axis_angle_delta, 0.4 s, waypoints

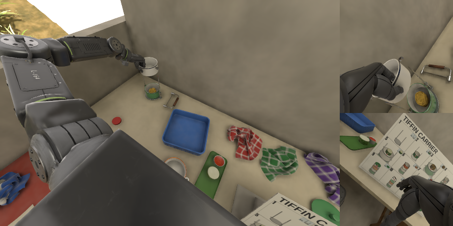R 60 -399 917, 0 0 -100, 100 0 0, 81, tips 13 -10 103, 18 89 104, 3 90 105, -11 90 102, -24 88 86. L 515 527 1058, 13 -2 -99, -95 29 -13, 0, tips 15 -33 104, 18 -44 106, 2 -40 104, -11 -39 102, -21 -42 91. Base. Head 35 55. Camera 110 42 1474, 47 33 -82, 57 -82 0

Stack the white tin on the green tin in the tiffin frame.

right position: 0.0 0.0 0.0; rotation: 0.92 -0.38 0.06 0.1
left position: -0.1 0.1 -2.2; rotation: -0.07 0.13 0.99 0.5; thumb: -0.3 -3.7 -2.5; index: -0.3 2.8 -1.6; middle: 0.2 0.7 -0.4; ring: 0.1 0.5 -0.3; little: 0.1 0.2 -0.1
base: 0.0 0.0 0.0
